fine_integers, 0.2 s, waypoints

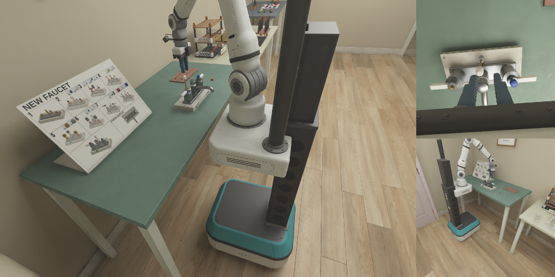R 435 -216 1031, 1 0 -100, -4 -100 0, 26. Base. Camera -87 745 1457, 31 -70 -64, -93 -35 -8
43452,-21558,103073,31365,-681,100,2576,0,0,0

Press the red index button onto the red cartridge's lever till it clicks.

42490,-25763,104905,31374,-685,72,2876,5,0,-1
